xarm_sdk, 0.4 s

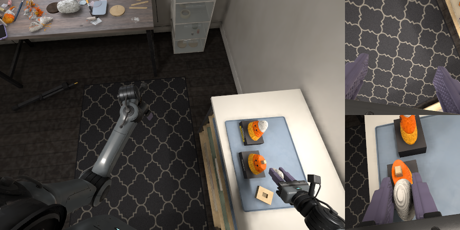R 412 -341 206, 59 34 -73, 50 -87 0, 29. L 433 302 119, 8 -4 -100, -16 -99 3, 94. Base. Camera 210 24 900, 33 16 -93, 43 -90 0
right.set_servo_cartesian([412.3, -340.9, 205.9, -180.0, -42.8, 29.8])
right.set_gripper_position(258)
left.set_servo_cartesian([432.7, 302.2, 118.9, 178.3, -4.6, -9.1])
left.set_gripper_position(850)
base.move(0.0, 0.0, 0.0)

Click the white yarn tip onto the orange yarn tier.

right.set_servo_cartesian([425.8, -329.5, 205.4, -179.9, -42.8, 29.8])
right.set_gripper_position(4)
left.set_servo_cartesian([432.7, 302.4, 119.0, 178.3, -4.7, -9.1])
base.move(0.0, 0.1, 0.0)
